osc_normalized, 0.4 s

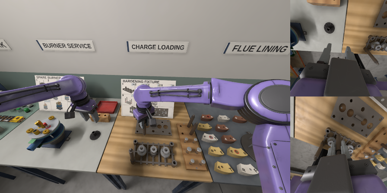R 448 31 1031, -1 0 -100, 61 -79 0, 19. L 441 310 1066, 0 0 -100, -12 -99 0, 47. Base. Camera 136 6 1483, 77 5 -63, 7 -100 0

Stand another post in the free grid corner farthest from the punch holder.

[-0.106, 0.240, -0.071, 0.000, 0.000, 0.000, 1.00, 0.000, 0.000, 0.000, 0.000, 0.000, 0.000, 0.00, 0.000, 0.000, 0.000]
